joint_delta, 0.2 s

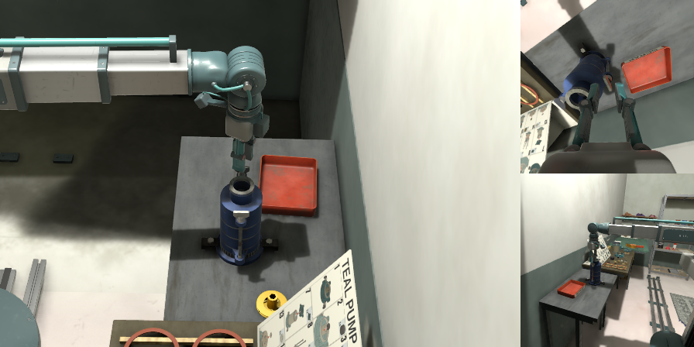R joints -4 89 126 124 0 -89 29, 758 54 179, 0 -1 -100, 42 91 0, 26. Torso joints 706. Base. Camera 745 -977 1252, 3 68 -73, 100 0 4

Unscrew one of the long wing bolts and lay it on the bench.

R500500500500501498820500
